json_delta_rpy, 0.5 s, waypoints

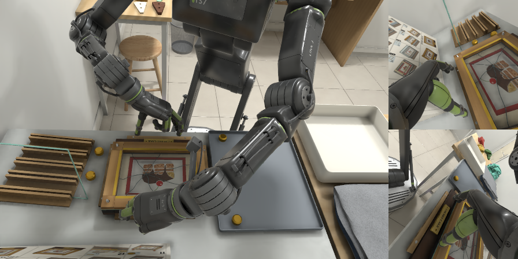R 385 -37 866, 17 10 -98, -51 86 0, 96, tips 15 -12 123, 24 106 124, 7 106 125, -10 40 66, -21 39 60. L 604 68 864, -19 -10 -98, -49 87 1, 96, tips 15 12 123, 24 -106 124, 6 -107 125, -10 -40 66, -21 -39 59. Base. Camera 828 210 1452, -64 -20 -75, -39 92 9

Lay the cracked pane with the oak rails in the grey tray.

{"right": {"position": {"x": 1.8, "y": 1.1, "z": -6.0}, "rotation": {"roll": 0.0, "pitch": 0.0, "yaw": -0.1}, "thumb": {"thumb_x": 0.1, "thumb_y": 0.0, "thumb_z": 0.0}, "index": {"index_x": -0.1, "index_y": 0.1, "index_z": 0.3}, "middle": {"middle_x": 0.0, "middle_y": 0.2, "middle_z": 0.0}, "ring": {"ring_x": 0.0, "ring_y": 0.0, "ring_z": 0.2}, "little": {"little_x": 0.2, "little_y": 0.0, "little_z": 0.0}}, "left": {"position": {"x": -1.9, "y": -0.2, "z": -6.6}, "rotation": {"roll": 0.0, "pitch": -0.1, "yaw": 0.1}, "thumb": {"thumb_x": 0.1, "thumb_y": -0.1, "thumb_z": 0.0}, "index": {"index_x": -0.1, "index_y": 0.8, "index_z": 0.1}, "middle": {"middle_x": 0.0, "middle_y": -0.5, "middle_z": 0.1}, "ring": {"ring_x": 0.0, "ring_y": 0.0, "ring_z": 0.1}, "little": {"little_x": 0.2, "little_y": 0.0, "little_z": 0.1}}, "base": {"forward": 0.1, "left": 0.0, "turn_left": 0.0}}
